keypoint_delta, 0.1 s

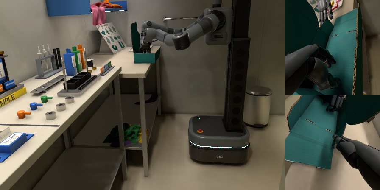R 2 364 2178, 9 99 14, -49 16 -86, 28, tips 58 103 74, 33 143 96, 6 153 102, -22 144 97. L 13 367 1866, 1 100 -4, 46 -4 -88, 40, tips 16 -18 124, 26 -75 124, 6 -75 124, -15 -76 121. Base. Camera 1187, -2 33 94, 100 5 0

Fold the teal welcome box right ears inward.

R518499474496494516510499521t499500500i500500500m500500500r500500500 L500513499503499494499500502t500500500i500498500m500499500r500499500 B500500500
